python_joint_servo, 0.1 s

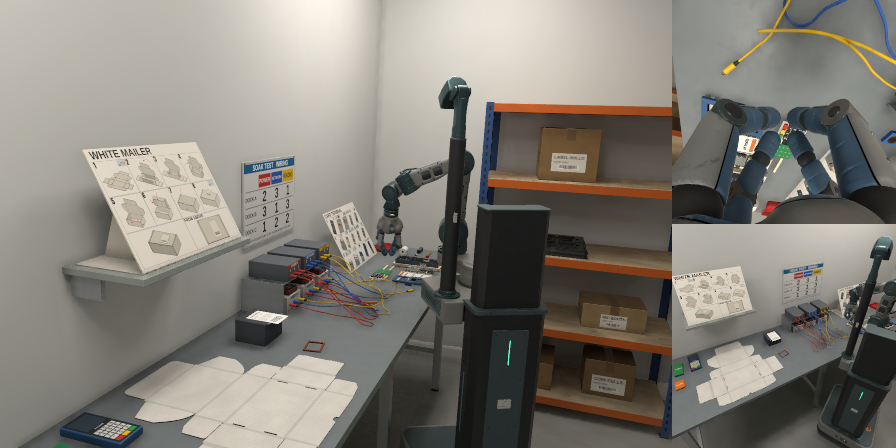R joints -20 -51 -10 134 19 52 19, 372 274 176, 21 -2 -98, 79 59 16, 17, tips 0 -18 158, 18 0 158, 0 18 158, -19 0 158. Torso joints 583. Base. Camera -1812 789 731, 97 -13 -20, -13 -99 3
arm.servo_j([-0.357, -0.885, -0.178, 2.343, 0.339, 0.901, 0.333])
arm.gripper.move(0.017)
arm.move_thumb(0.000, -0.018, 0.158)
arm.move_index(0.018, 0.000, 0.158)
arm.move_middle(0.000, 0.018, 0.158)
arm.move_ring(-0.019, 0.000, 0.158)
torso.move(0.583)
base.move(0.000, 0.000, 0.000)

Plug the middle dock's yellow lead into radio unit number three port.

arm.servo_j([-0.373, -0.889, -0.253, 2.441, 0.405, 0.923, 0.518])
arm.gripper.move(0.018)
arm.move_thumb(0.000, -0.018, 0.157)
arm.move_index(0.018, 0.000, 0.157)
arm.move_middle(0.000, 0.019, 0.157)
arm.move_ring(-0.019, 0.000, 0.157)
